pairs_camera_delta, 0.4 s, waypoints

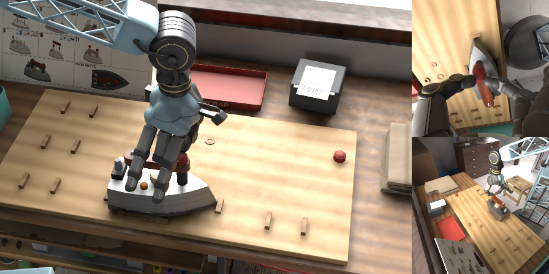R -54 34 1279, 1 71 71, -49 62 -61, 14, tips 0 -20 159, 30 124 156, 0 17 160, -30 125 157. Base. Camera 1088, -2 -71 -71

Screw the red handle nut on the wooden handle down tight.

position x=+0 y=+3 z=+1 rotation rx=-0.2 ry=+10.1 rz=+10.5 grip=+4 thumb thumb_x=+0 thumb_y=-3 thumb_z=+4 index index_x=+0 index_y=+1 index_z=+0 middle middle_x=+0 middle_y=+1 middle_z=+0 ring ring_x=+0 ring_y=+0 ring_z=+0 | base forward=+0 left=+0 turn_left=+0.0
